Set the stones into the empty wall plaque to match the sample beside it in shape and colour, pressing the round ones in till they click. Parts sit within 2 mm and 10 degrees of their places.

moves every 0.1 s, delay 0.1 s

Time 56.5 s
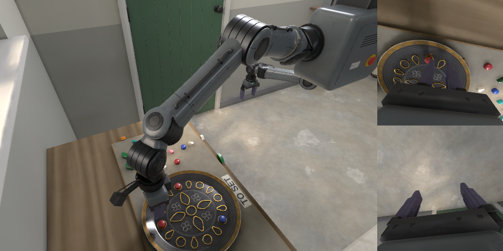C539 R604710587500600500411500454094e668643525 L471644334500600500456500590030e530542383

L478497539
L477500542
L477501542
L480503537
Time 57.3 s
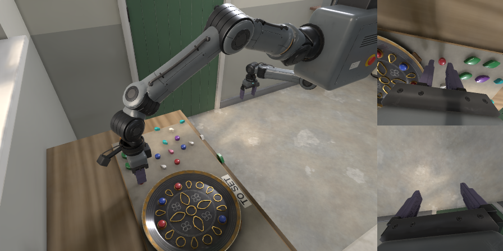C539 R603710588500600500411500454094e668643525 L455645362500600500456500590030e522539394

hold
hold
hold
L501507499
L501514498
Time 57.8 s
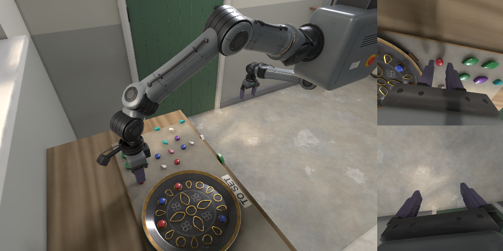C539 R604710588500600500411500454094e668643525 L454646363500600500456500590030e521540395

L500514499
L500509500
L500504500
L500502500
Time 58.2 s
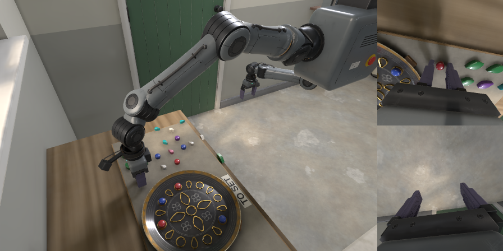C539 R604710588500600500411500454094e668643525 L455651363500600500456500590030e520544394

hold
hold
L500499500500500500487
hold
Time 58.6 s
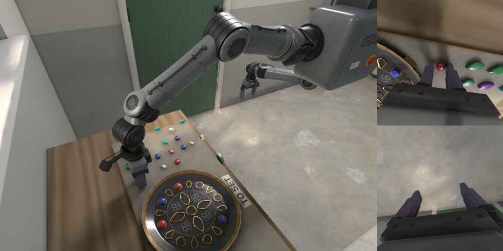C539 R604710588500600500411500454094e668643525 L455651363500600500456500590030e520544394

L500500500
hold
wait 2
L500499500
L500493500
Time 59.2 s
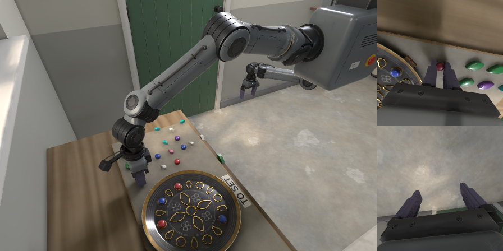C539 R604710588500600500411500454094e668643525 L454651363500600500456500590020e520544394

L502486499
L508481497
L516480496
L528485493
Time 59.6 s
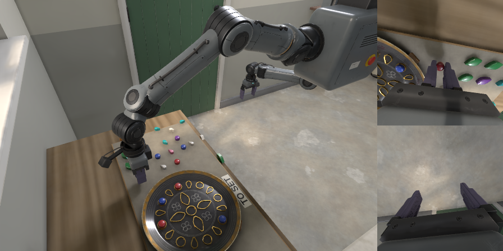C539 R603710588500600500411500454094e668643525 L456646362500600500456500590020e522539394

L538491490
L545496488
L547499487
L547500487
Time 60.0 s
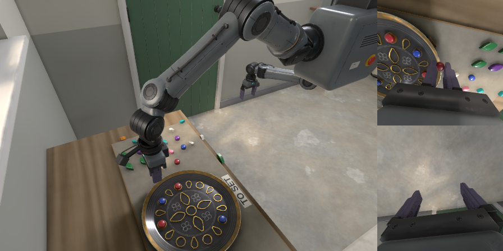C539 R604710588500600500411500454094e668643525 L471641358500600500456500590020e532528390

L547500487
L547500488
L548500488
L547501488
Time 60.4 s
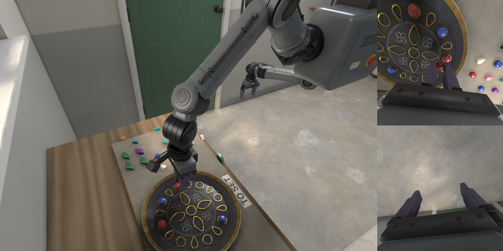C539 R604710588500600500411500454094e668643525 L492641353500600500456500590020e543520386

L544502488
L538505490e513493498
L531508492e501496503
L520510494e494500503
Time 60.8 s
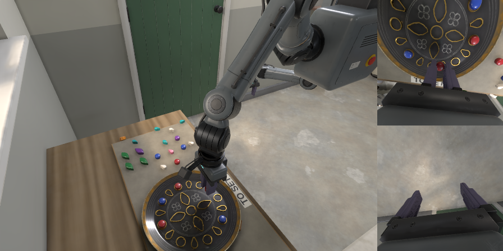C539 R604710588500600500411500454094e668643525 L510642348500600500456500590020e552515384

L511509497e494503501
L505505499e497502500
Le499501500
hold
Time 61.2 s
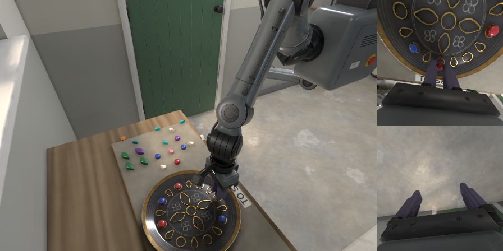C539 R604710588500600500411500454094e668643525 L518646346500600500456500590020e550516384

hold
L500505500500500500490
L500510500500500500490
L500510500500500500490
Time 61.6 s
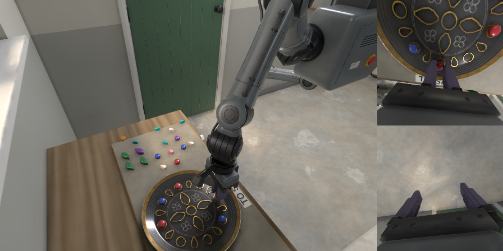C539 R603710588500600500411500454094e668643525 L518648346500600500456500590020e550516384

L499507500
L499506500
L500505500
L501504500
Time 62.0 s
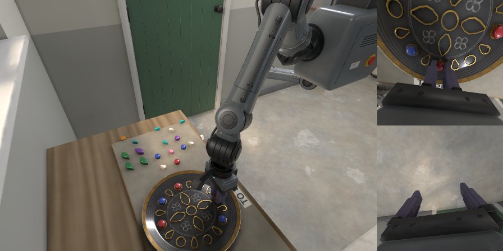C539 R603710588500600500411500454094e668643525 L517650346500600500456500590019e549519383

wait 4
L501500500
hold
hold
hold
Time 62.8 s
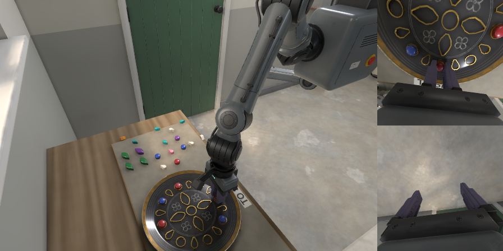C539 R603710588500600500411500454094e668643525 L518650346500600500456500590019e549519383

L500500500500500500511
hold
hold
hold
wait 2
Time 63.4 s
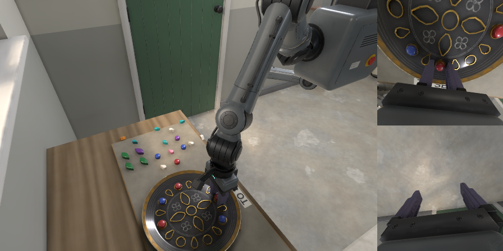C539 R604710588500600500411500454094e668643525 L518650346500600500456500590030e549519383

L500499500
L500496500
L499493502
L497492507
L495495510
